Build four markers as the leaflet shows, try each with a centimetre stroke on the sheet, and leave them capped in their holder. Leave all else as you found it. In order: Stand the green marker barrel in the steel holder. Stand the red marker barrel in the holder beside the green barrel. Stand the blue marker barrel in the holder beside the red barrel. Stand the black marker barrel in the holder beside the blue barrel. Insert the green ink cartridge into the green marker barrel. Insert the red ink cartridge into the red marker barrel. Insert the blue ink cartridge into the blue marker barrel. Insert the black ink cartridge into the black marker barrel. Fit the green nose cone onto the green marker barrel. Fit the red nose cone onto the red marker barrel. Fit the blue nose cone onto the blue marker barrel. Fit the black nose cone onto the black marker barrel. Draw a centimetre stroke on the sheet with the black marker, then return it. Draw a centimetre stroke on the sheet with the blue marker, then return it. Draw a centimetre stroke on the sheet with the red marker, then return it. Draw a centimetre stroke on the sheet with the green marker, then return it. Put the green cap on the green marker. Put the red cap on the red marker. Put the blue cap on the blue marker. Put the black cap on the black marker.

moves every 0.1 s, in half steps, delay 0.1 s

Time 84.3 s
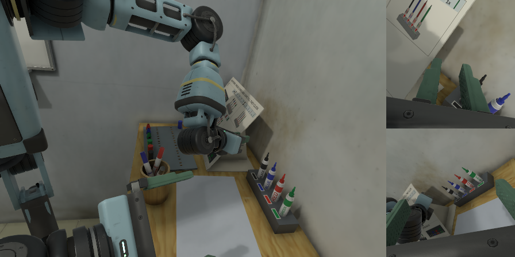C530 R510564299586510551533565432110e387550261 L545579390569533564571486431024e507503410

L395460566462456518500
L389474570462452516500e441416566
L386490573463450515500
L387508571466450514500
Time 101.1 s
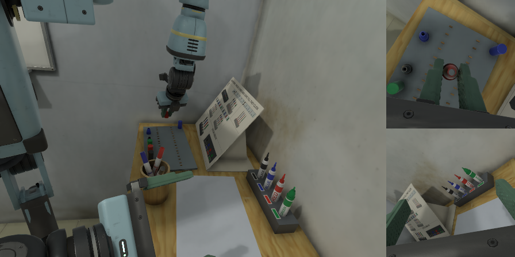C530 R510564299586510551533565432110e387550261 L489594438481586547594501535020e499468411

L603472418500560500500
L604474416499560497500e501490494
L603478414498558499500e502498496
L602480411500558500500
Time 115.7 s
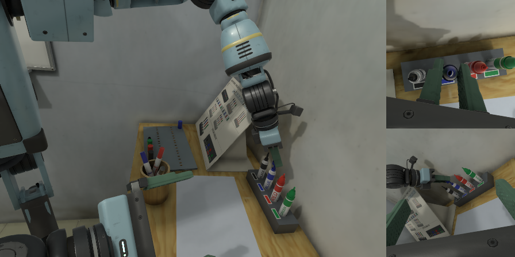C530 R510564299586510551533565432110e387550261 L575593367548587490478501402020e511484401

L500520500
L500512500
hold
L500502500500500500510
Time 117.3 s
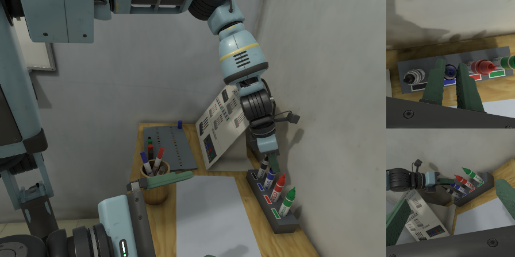C530 R510564299586510551533565432110e387550261 L575597368548587490478501403016e510488402

L500512500
L499520502
L498526504
hold
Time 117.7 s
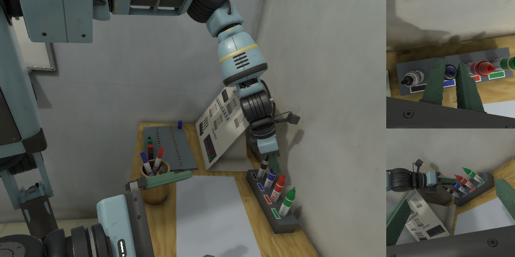C530 R510564299586509551533565432110e387550261 L575597367549587490477501403016e510490403

hold
L494514504
L494502504
L496494505
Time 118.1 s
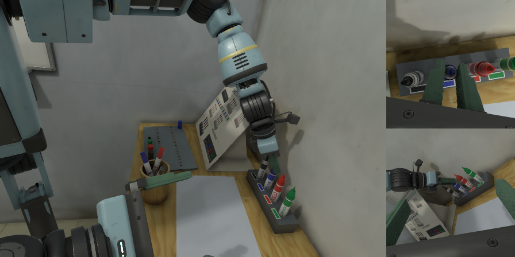C530 R510564299586510551533565432110e387550261 L575597367549587490478501403016e510490403

L497486503
hold
L498494499
L500498500
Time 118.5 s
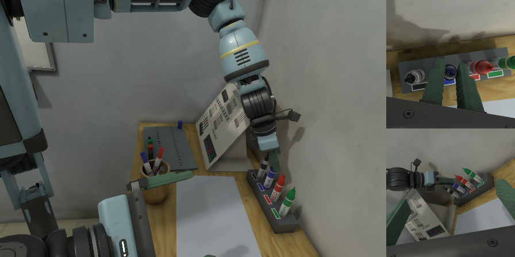C530 R510564299586510551533565432110e387550261 L575595367548587490478501402016e511486401

hold
hold
L499506502
L499510502
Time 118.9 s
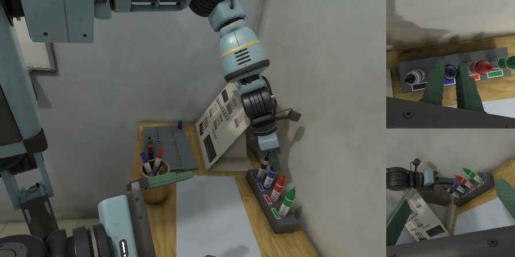C530 R510564299586510551533565432110e387550261 L575595368548587490478501403016e511486401

L499512502
L500508500500500500514
hold
hold
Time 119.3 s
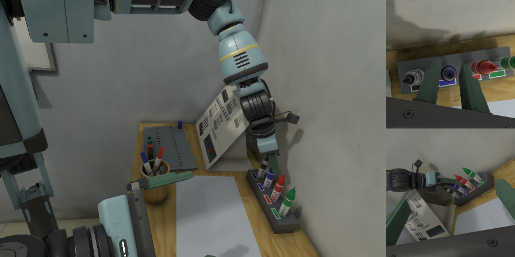C530 R510564299586510551533565432110e387550261 L575597368548587489478500403029e510488402

hold
L498496499
L493476501
L486450503500498500500
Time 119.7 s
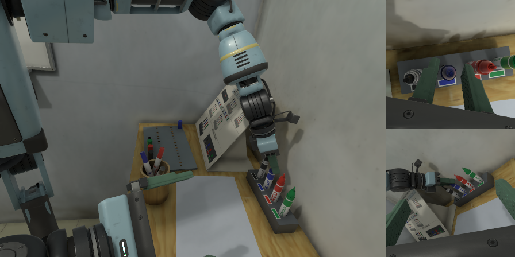C530 R511564299586510551533565432110e387550261 L574595368548587490478501403030e510485402

L474434510500494500500
L458440521500486500500
L434468541500468500500e473450521
L411500560501452503500
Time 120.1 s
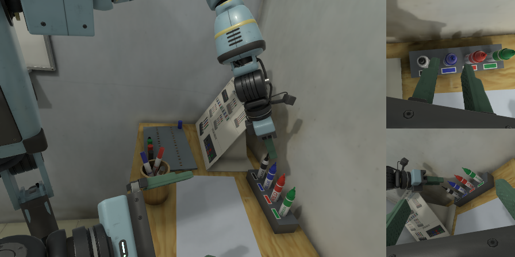C530 R510564299586510551533565432110e387550261 L565583372549587496490500400030e506471403

L398518569502440501500
L392524573500434500500
L394524569500432500500
L396522568502432501500
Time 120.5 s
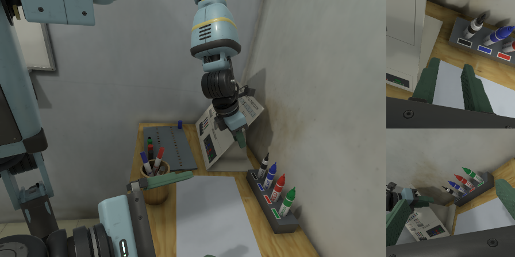C530 R510564299586510551533565432110e387550261 L545587386547587515530500405030e503470408

L395524566502432501500
L397522567500432500500
L396522564500432500500
L397522562502432501500
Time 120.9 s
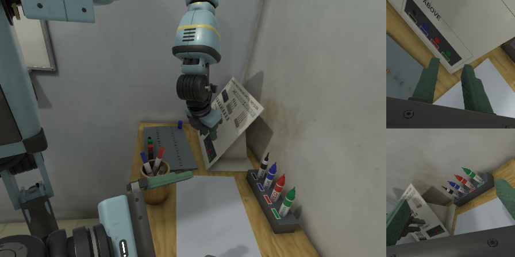C530 R510564299586510551533565432110e387550261 L523591400534587536573500431030e502472411

L394522563501430503500
L394520563499432502500
L392520562500432500500
L390522563502432501500
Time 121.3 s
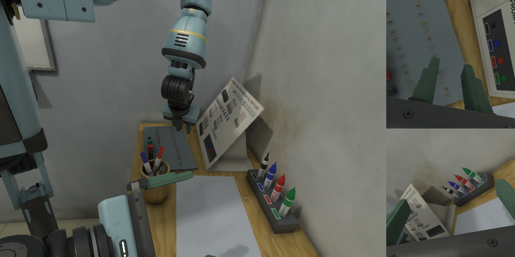C530 R510564299586510551533565432110e387550261 L500595413511587548597501476030e502475412

L385524564502434501500
L387524560500436500500e496520514
L403532552500446500500
L425542542499460502500
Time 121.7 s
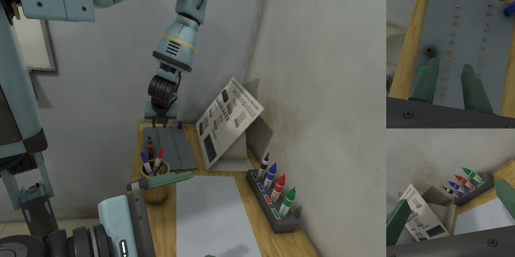C530 R510564299586510551533565432110e387550261 L474601428486586548596500528030e502480415

L454548526499476502500
L481544509500490500500
L496526500
L500508500
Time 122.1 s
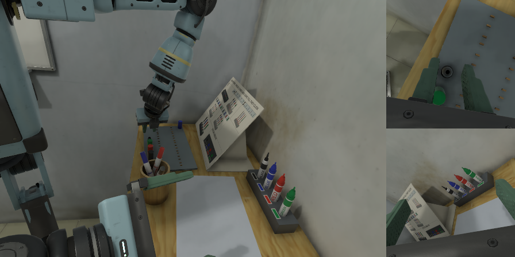C530 R510564299586510551533565432110e387550261 L468610431480586546592501538030e503489415

hold
hold
L501520498
L501538498
L500542500
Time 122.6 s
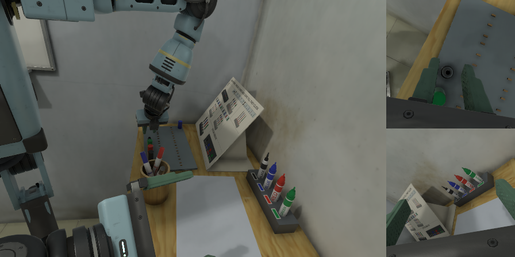C530 R510564299586510551533565432110e387550261 L468611431480586546592501538030e503491415

L502538501
L500530500
L500522500
L500514500
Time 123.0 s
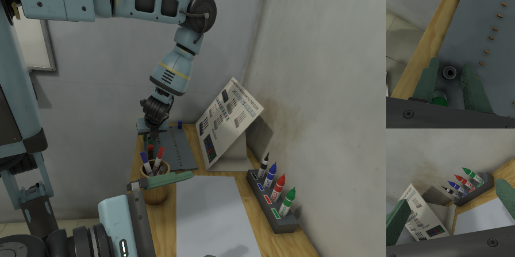C530 R510564299586510551533565432110e387550261 L468620431480586546592501538030e504501415

L500506500500500500470
L500502500
hold
hold
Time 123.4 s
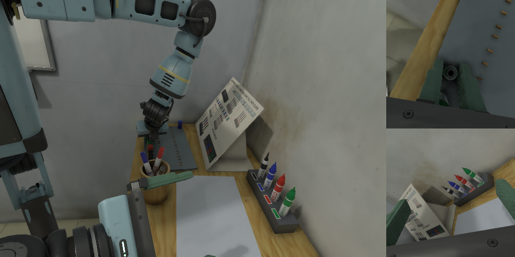C530 R510564299586510551533565432110e387550261 L468621431480586546592501538020e504501415

L500496500
L500476500
L500450500
L503430497500502500500
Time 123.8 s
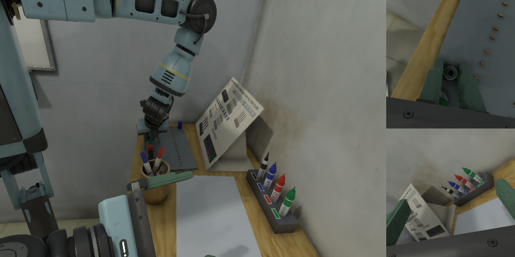C530 R510564299586510551533565432110e387550261 L468616431480586546592501538020e504496415

L511422494500504500500
L533426479500514500500
L558438462500524500500
L580450445500534500500e488448497
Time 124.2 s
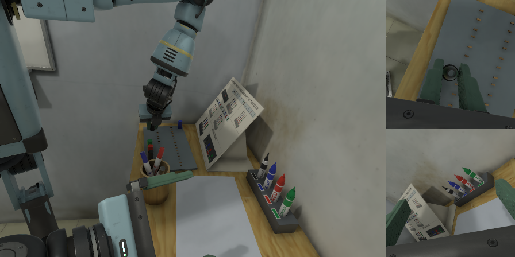C530 R510564299586510551533565432110e387550261 L473602428484586548595501531020e502483415

L595460437500542500500
L604462432500544500500
L606462431500546500500
L609466434500546500500
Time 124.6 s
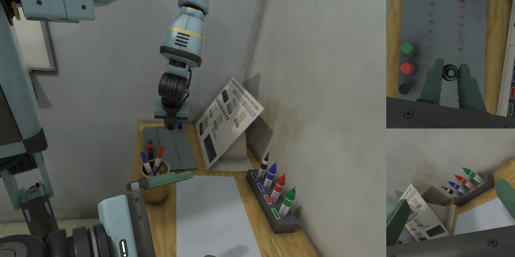C530 R510564299586510551533565432110e387550261 L496592412501587550600501497020e500473413

L611468435500546500500
L614472438500546500500
L615474441501546498500e502506501
L617478446499548497500e504512502
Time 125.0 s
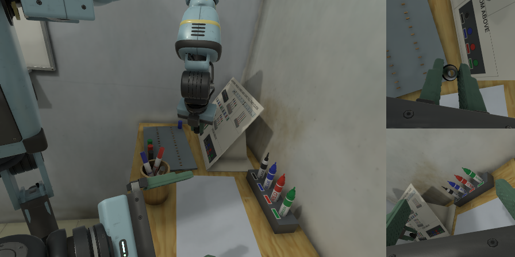C530 R510564299586510551533565432110e387550261 L518587400515587548594502467020e501472411

L622482450498550499500
L624486455500548500500
L624492460500548500500
L624492460498550499500
